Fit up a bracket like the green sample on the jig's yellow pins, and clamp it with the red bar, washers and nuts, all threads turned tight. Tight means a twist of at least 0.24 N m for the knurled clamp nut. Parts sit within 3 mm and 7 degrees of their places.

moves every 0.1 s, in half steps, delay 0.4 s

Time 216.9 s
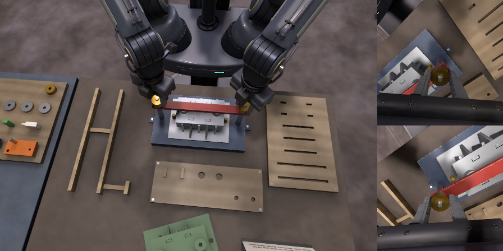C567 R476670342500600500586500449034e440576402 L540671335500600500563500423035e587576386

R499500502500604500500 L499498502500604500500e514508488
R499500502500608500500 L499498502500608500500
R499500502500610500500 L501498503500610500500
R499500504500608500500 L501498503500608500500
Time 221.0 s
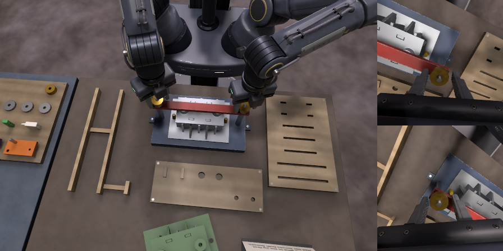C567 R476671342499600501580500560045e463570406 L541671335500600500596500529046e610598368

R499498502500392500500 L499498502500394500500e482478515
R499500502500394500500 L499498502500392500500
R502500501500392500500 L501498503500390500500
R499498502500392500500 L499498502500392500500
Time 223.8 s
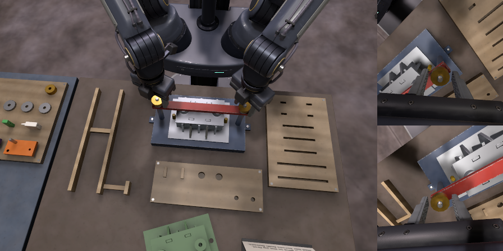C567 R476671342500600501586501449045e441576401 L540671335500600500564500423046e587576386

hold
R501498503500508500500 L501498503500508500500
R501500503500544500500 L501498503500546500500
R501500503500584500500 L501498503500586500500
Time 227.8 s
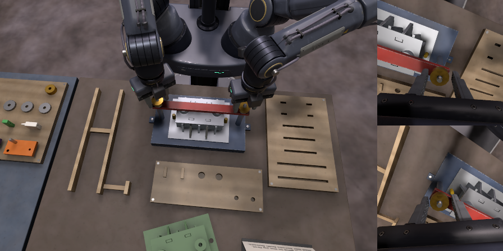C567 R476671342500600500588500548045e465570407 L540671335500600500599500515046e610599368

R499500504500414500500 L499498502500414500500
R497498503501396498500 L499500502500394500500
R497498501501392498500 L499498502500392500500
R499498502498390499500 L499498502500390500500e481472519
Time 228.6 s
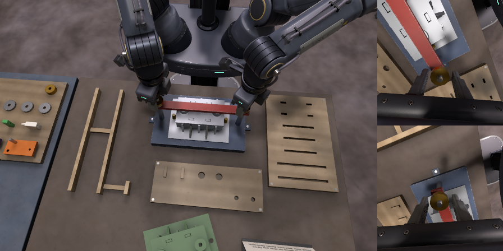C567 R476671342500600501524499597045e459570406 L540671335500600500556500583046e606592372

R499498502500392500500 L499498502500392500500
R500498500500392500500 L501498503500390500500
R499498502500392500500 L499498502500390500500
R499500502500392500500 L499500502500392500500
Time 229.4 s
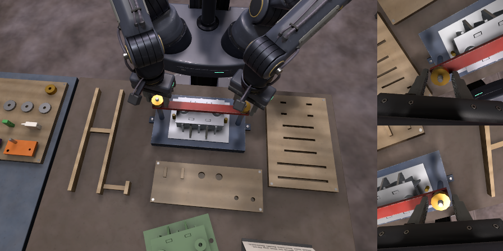C567 R476671342500600500402500521045e451572404 L540671335500600500415500553046e598583379

R499500502500392500500 L499500502500394500500
R499500502500392500500 L499498502500392500500
R499500502500392500500 L499498502500392500500
R501498503500392500500 L499498502500392500500e492494506
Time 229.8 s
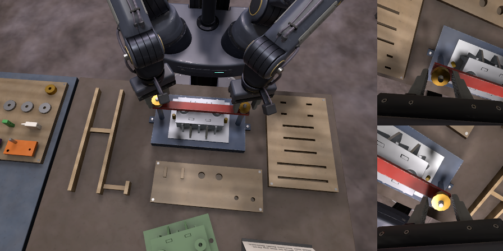C567 R476671342500600500418500443045e448573403 L540671335500600500403500474046e595580381

R499498502500392500500 L501498503500392500500
R499498502500392500500 L501498503500390500500
R499498502500390500500 L499498502500392500500
R501500503498392499500 L499500502500394500500
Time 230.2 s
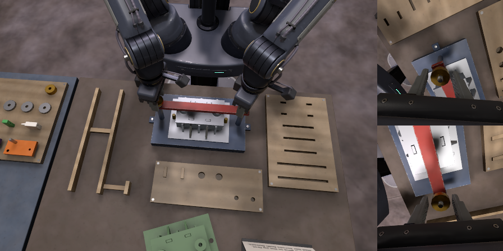C567 R476671342500600501484501401045e445574402 L540671335500600500451500413046e591578384

R501500503501400498500 L499500502498400499500
R499498502500438500500 L499498502498436499500
R499498502500476500500 L499498502500476500500
hold
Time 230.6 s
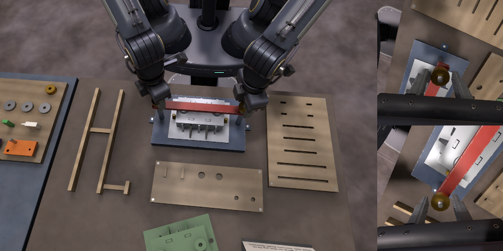C567 R476671342499600501560501420045e442575402 L540671335500600501529501404046e589577385

R501500503500502500460 L501500503500502500460
R500498500500502500460 L501498503500502500460
R499498502500500500460 L499498502500500500460
R499498502500500500464 L500498500500500500463
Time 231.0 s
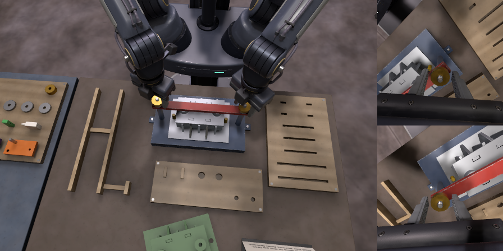C567 R476671342500600501586501449045e440576401 L540671335500600500564500423046e587576386

R501498503498508499500 L500498500500508500500
R501500503498546499500 L500498500500546500500
R501500503500586500500 L499498502500586500500e514508490
R501500503500606500500 L499498502500606500500
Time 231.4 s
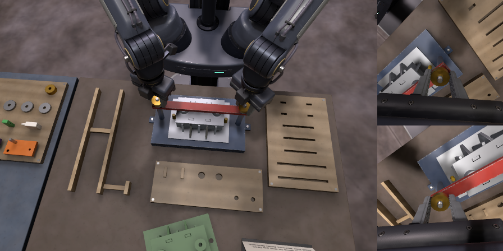C567 R475671342500600501586501449034e440576401 L540671335500600500563500423035e587576386

R501500503500610500500 L499498502500612500500
R501500503500610500500 L499498502500610500500
R499500504500612500500 L499500502500612500500
R499500504500610500500 L499500502500610500500
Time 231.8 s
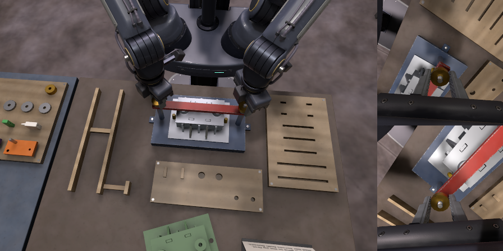C567 R476671342500600500557500418034e441575402 L540671335500600500526500403035e588576385

R501500504500608500500 L499500504500608500500e519512487
R501500504500608500500 L499500504500608500500
R501500504500610500500 L499500504500610500500
R500500506500612500500 L501500504500612500500
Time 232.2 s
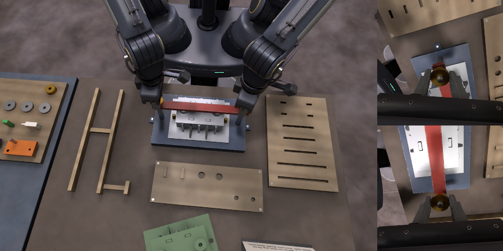C567 R476671342500600500479500402034e444574402 L540671335500600500447500415035e591578384

R500500506500610500500 L501500504502610501500
R500500506500610500500e522494503 L501500504502610501500e520516485
R502500507502608501500 L501500504500608500500
R502500507502608501500 L501500504500608500500
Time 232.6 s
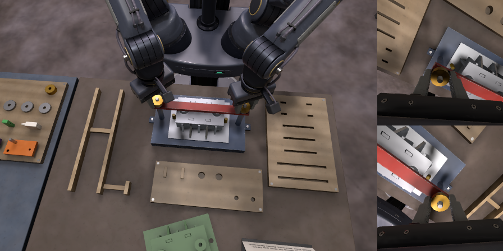C567 R476671341500600500415500448034e447573403 L540671335500600500402500480035e594580382

R502500507502610501500 L501500504500612500500
R502500507500608500500 L503500503500608500500e521522482
R503500505500612500500 L503500503500612500500
R504500506501610498500 L503500503500610500500
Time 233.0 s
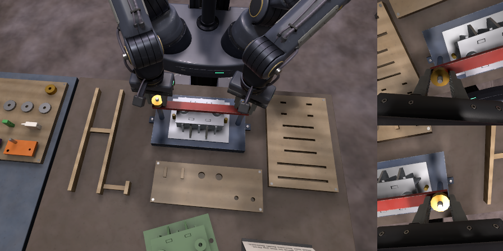C567 R475671341500600500404500527034e450572404 L540671335500600500419500558035e597583379

R504500506501608498500 L503500503500608500500
R504500506501608498500 L503500503500608500500e523530476
R504500506501604498500 L503500503500604500500
R505500504500564500500 L504498501500564500500
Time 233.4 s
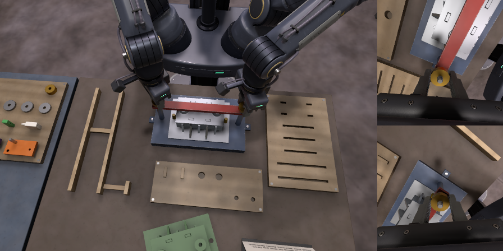C567 R475671342499600500463500593034e455571405 L540671335500600500497500600035e602587376

R505500504500526500500 L502498501500526500500
hold
hold
R503498503501516498500
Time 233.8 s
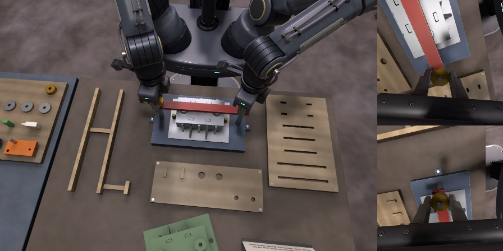C567 R475671342500600500526500597034e458570406 L540671335499600500557500582035e606592372

R503498503501530498500
R503498503501524498500
hold
R503500503500504500500
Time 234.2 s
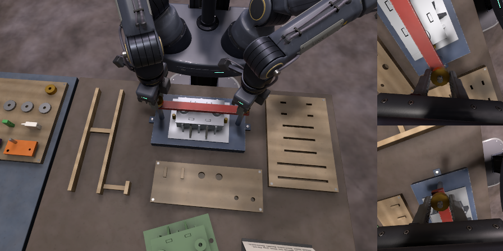C567 R475671342499600500531500595034e459570406 L540671335499600500561500579035e606592372

hold
hold
R503500505500500500517 L501500503500502500518
hold
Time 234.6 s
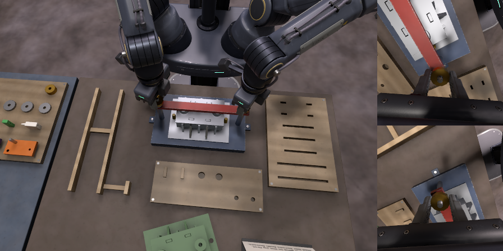C567 R475671342500600500544500590034e459570406 L540671335499600500561500579035e606592372

hold
hold
hold
L499498502
hold
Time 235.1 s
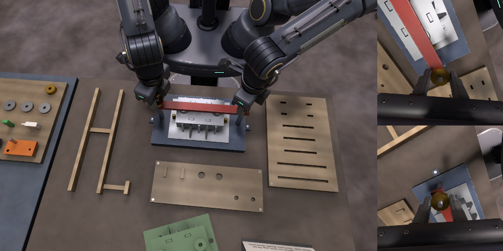C567 R475671342500600500544500590037e459570406 L540672335499600500561500579044e606592372

hold
R499498502
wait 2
L497500501
hold
L499498502
hold
R499496502 L499496502
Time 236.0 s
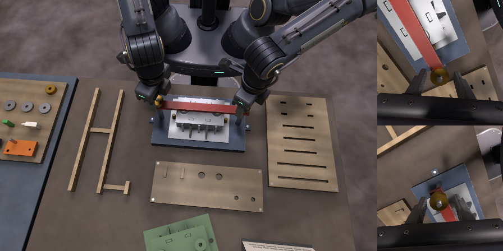C567 R476671342500600500544500590051e459570406 L540672335499600500562500579053e607592372

R499484502 L499484502
R499468502 L499466502
R497448501 L501446503
R495432503500498500500 L506434502498498499500
R484430503500488500500 L516432501501488498500
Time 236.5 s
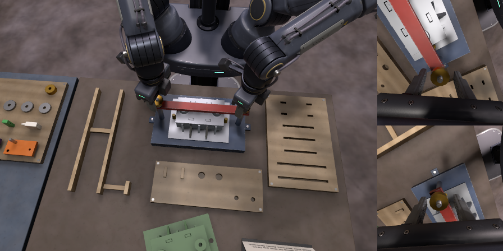C567 R476671342500600500544500590051e459570407 L540671335499600500562500579053e606592372

R471434505500478500500 L527434500501478498500e502480539
R462440507500472500500 L536438499500470500500e505480544
R458442507500468500500 L542442499500468500500
R456444507500468500500 L543444497500468500500
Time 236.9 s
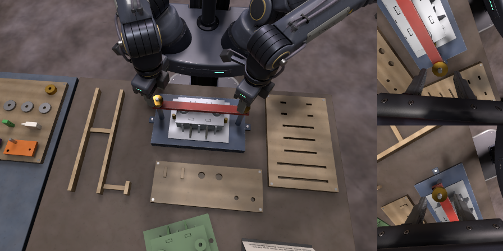C567 R475661342500600500544500590051e456569411 L541661335500600500561500579053e606589376

R458450505500470500500 L539450498500470500500
R469462505499478502500 L530462499500478500500
R480474504499486502500 L523474501500484500500
R491486503500492500500 L511486499
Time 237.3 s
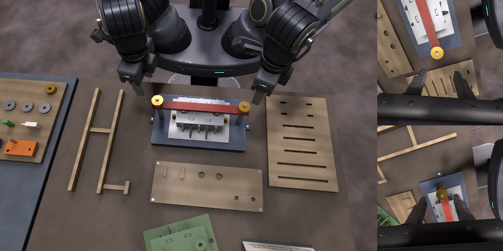C567 R468648343500600500525500597051e450570417 L548648334500600500544500590053e606584386

hold
hold
hold
R508512501500496500500
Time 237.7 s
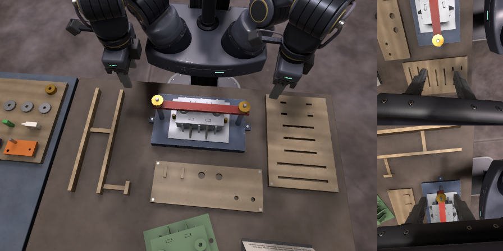C567 R461639344500600499509501600051e446570420 L554639334499600500528500596053e605580394

R519528500500492500500
R532544498500488500500
R540558499500484500500
R547568498500480500500
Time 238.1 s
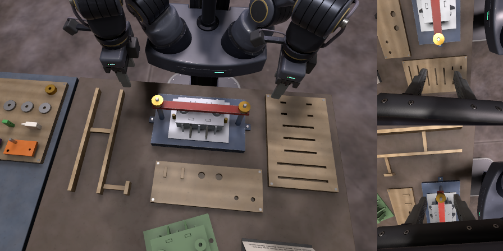C567 R461639343500600499507500600051e446570420 L555639333499600500527500596053e605580394

R549572497500480500500
R539564498500484500500
R523558499500490500500
R510552501498496499500
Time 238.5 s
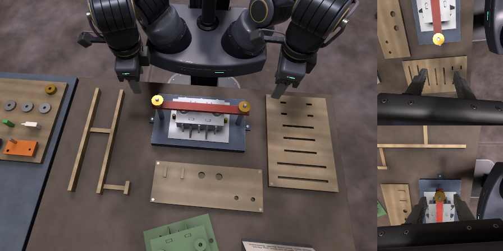C567 R468650343500600500497500600051e450570415 L555639333499600500527500596053e605580394

R504548501498498499500
R501538503
R499528502
R499514504
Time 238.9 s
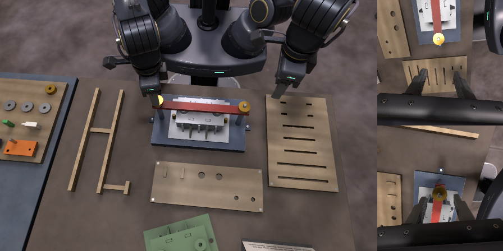C567 R475662342500600501487499599051e455570410 L555639333499600500527500596053e605580394

R499504502
hold
R499498502500500500460
R499498502500500500460
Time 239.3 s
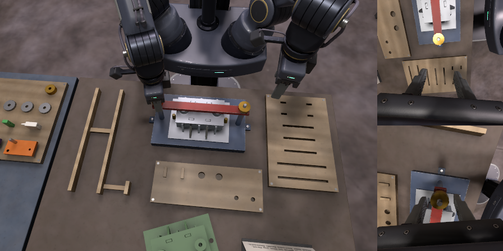C567 R476671342500600500486500599051e457571406 L555639333499600500527500596053e605580394

R499498502500500500460
hold
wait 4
R499498502500500500462
hold
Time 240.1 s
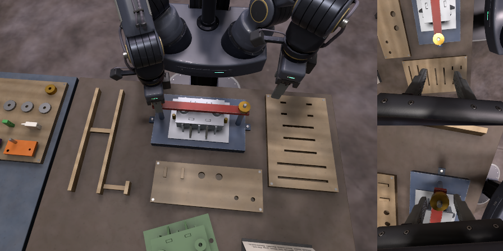C567 R476672342500600500486500599051e457571405 L555639333499600500527500596053e605580394

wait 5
R499500504500538500500
R499500504500578500500
R499500504500596500500e528496505
R499500504500590500500
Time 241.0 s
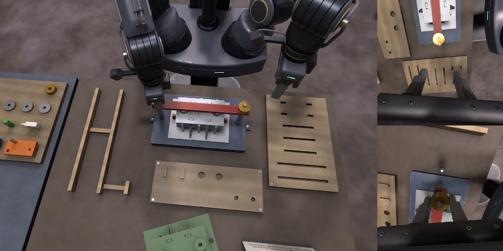C567 R476672342500600500486500599034e457571405 L555639333499600500527500596053e605580394

R501498504500558500500 L501498504
R501498504500522500500
hold
R499498504500504500500
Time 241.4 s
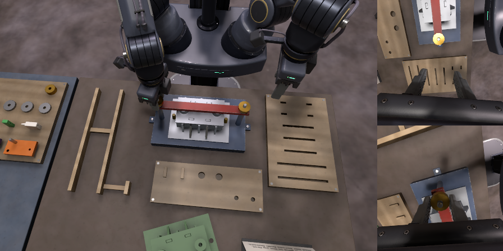C567 R476672342500600500537500593035e460570406 L555639333499600500527500596053e605580394

R498498506500504500517
hold
hold
R499498502
R500498500
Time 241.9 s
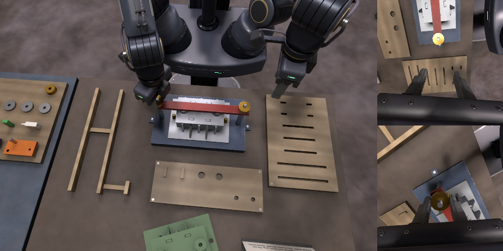C567 R476672341500600500552500585034e462570406 L555639334499600500527500596053e605580394

R500484500
R499468502
R497446503
R494434504500498500500
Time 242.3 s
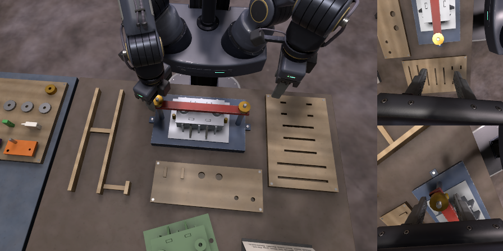C567 R476671342500600500553500585052e462570406 L555639334499600500527500596053e605580394

R484430503500488500500
R473434504500478500500
R462438507500472500500
R456444507500468500500
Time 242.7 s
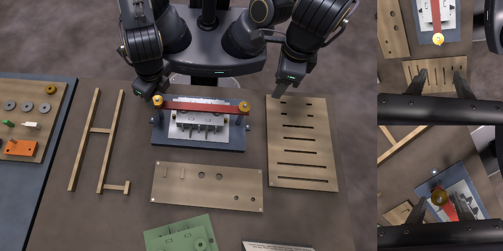C567 R475665342500600500553500585052e460569409 L555639334499600500527500596053e605580394

R456444507500466500500
R460450506500470500500
R469462505502478501500
R480474504501486503500
